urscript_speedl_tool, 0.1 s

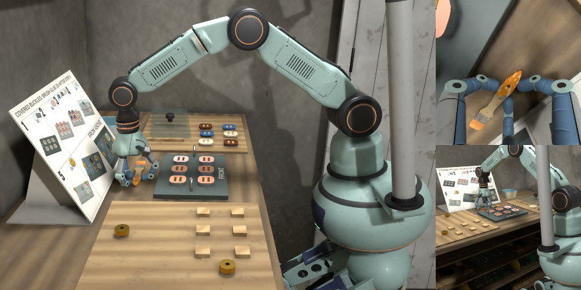R -213 540 1116, 7 100 1, -99 7 -13, 31, tips 0 -25 133, 21 12 131, -18 10 132. Base. Camera 539, 1 36 93, 100 -3 0

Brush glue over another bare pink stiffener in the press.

speedl(in_tool([0.006, 0.001, 0.017, 0.00, 0.00, 0.00]), a=5)
rq_move(199)
set_thumb([0.000, 0.000, 0.000])
set_index([0.000, 0.000, 0.000])
set_middle([0.000, 0.000, 0.000])
set_base([0.000, 0.000, 0.00])
